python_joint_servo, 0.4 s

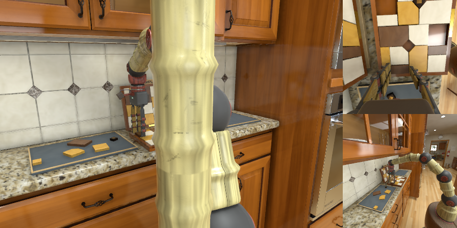R joints 31 20 18 68 0 73 79, 602 -342 45, 1 0 -100, -94 34 -1, 55. Torso joints 28. Base. Camera -121 322 351, 61 -76 -23, -78 -63 -2
arm.servo_j([0.542, 0.358, 0.315, 1.184, 0.002, 1.271, 1.376])
arm.gripper.move(0.055)
torso.move(0.028)
base.move(0.000, 0.000, 0.000)

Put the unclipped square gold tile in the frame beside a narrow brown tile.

arm.servo_j([0.541, 0.357, 0.314, 1.184, 0.002, 1.274, 1.378])
arm.gripper.move(0.069)
